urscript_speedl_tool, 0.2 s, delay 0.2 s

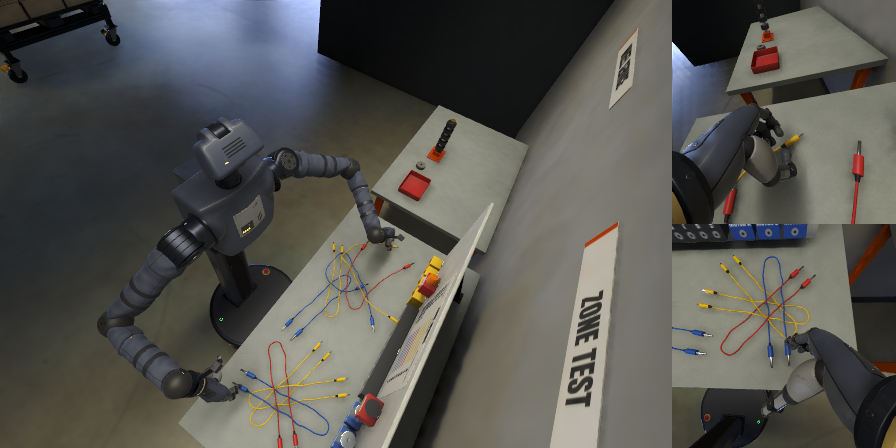R -230 1173 180, 10 77 63, 56 48 -67, 96, tips 15 -12 123, 21 106 124, 4 106 125, -13 107 122, -28 104 102. L 410 1255 770, 38 91 -15, -33 -1 -94, 13, tips 18 -27 106, 17 -67 108, 6 -44 74, -10 -40 66, -21 -39 59. Base. Camera 1311, 9 82 57, 99 -11 0

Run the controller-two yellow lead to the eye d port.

speedl(in_tool([0.000, 0.000, 0.000, 0.00, 0.00, 0.00]), a=5) # right
rq_move(0) # right
set_thumb([0.000, 0.000, 0.000]) # right
set_index([0.000, 0.000, 0.000]) # right
set_middle([0.000, 0.000, 0.000]) # right
set_ring([0.000, 0.000, 0.000]) # right
set_little([0.000, 0.000, 0.000]) # right
speedl(in_tool([-0.005, -0.002, 0.008, 0.00, 0.00, 0.00]), a=5) # left
rq_move(220) # left
set_thumb([0.000, 0.000, 0.000]) # left
set_index([0.000, 0.000, 0.000]) # left
set_middle([0.000, 0.000, 0.000]) # left
set_ring([0.000, 0.000, 0.000]) # left
set_little([0.000, 0.000, 0.000]) # left
set_base([0.000, 0.000, 0.00])
